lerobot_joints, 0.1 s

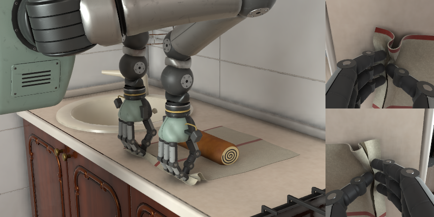R joints 100 23 -121 121 -62 -5 4, 398 -100 17, 0 0 -100, -100 -1 0, 1, tips 0 -19 144, 23 -3 145, 0 -1 145, -23 0 145. L joints 100 25 -122 121 -62 -6 4, 398 107 17, 0 -1 -100, 100 1 0, 1, tips 0 19 144, 23 1 145, 0 1 145, -23 4 144. Torso joints 755. Base. Camera -284 -1121 519, 51 82 -27, 84 -54 -2
{"right_j1.pos": 100.0, "right_j2.pos": 23.0, "right_j3.pos": -120.7, "right_j4.pos": 120.6, "right_j5.pos": -62.5, "right_j6.pos": -5.4, "right_j7.pos": 3.5, "right_grip.pos": 0, "right_thumb_x.pos": 0.0, "right_thumb_y.pos": -19.3, "right_thumb_z.pos": 143.8, "right_index_x.pos": 23.0, "right_index_y.pos": -3.4, "right_index_z.pos": 145.0, "right_middle_x.pos": 0.0, "right_middle_y.pos": -1.0, "right_middle_z.pos": 145.5, "right_ring_x.pos": -23.0, "right_ring_y.pos": 0.0, "right_ring_z.pos": 144.9, "left_j1.pos": 100.4, "left_j2.pos": 24.6, "left_j3.pos": -121.5, "left_j4.pos": 121.4, "left_j5.pos": -61.5, "left_j6.pos": -5.8, "left_j7.pos": 3.6, "left_grip.pos": 0, "left_thumb_x.pos": 0.0, "left_thumb_y.pos": 18.8, "left_thumb_z.pos": 143.6, "left_index_x.pos": 23.0, "left_index_y.pos": 0.6, "left_index_z.pos": 144.9, "left_middle_x.pos": 0.0, "left_middle_y.pos": 0.6, "left_middle_z.pos": 145.1, "left_ring_x.pos": -23.0, "left_ring_y.pos": 4.3, "left_ring_z.pos": 144.4, "t1.pos": 754.9, "forward.pos": 0.0, "left.pos": 0.0, "turn_left.pos": 0.0}

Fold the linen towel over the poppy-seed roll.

{"right_j1.pos": 99.7, "right_j2.pos": 23.0, "right_j3.pos": -120.9, "right_j4.pos": 120.3, "right_j5.pos": -62.5, "right_j6.pos": -5.0, "right_j7.pos": 3.3, "right_grip.pos": 0, "right_thumb_x.pos": 0.0, "right_thumb_y.pos": -13.9, "right_thumb_z.pos": 142.4, "right_index_x.pos": 23.0, "right_index_y.pos": -3.8, "right_index_z.pos": 144.8, "right_middle_x.pos": 0.0, "right_middle_y.pos": -3.4, "right_middle_z.pos": 145.0, "right_ring_x.pos": -23.0, "right_ring_y.pos": -0.3, "right_ring_z.pos": 144.8, "left_j1.pos": 100.3, "left_j2.pos": 24.7, "left_j3.pos": -121.6, "left_j4.pos": 121.2, "left_j5.pos": -61.5, "left_j6.pos": -5.5, "left_j7.pos": 3.4, "left_grip.pos": 0, "left_thumb_x.pos": 0.0, "left_thumb_y.pos": 14.3, "left_thumb_z.pos": 142.6, "left_index_x.pos": 23.0, "left_index_y.pos": 0.8, "left_index_z.pos": 144.9, "left_middle_x.pos": 0.0, "left_middle_y.pos": 3.2, "left_middle_z.pos": 144.7, "left_ring_x.pos": -23.0, "left_ring_y.pos": 4.5, "left_ring_z.pos": 144.2, "t1.pos": 754.3, "forward.pos": 0.0, "left.pos": -0.1, "turn_left.pos": 0.0}
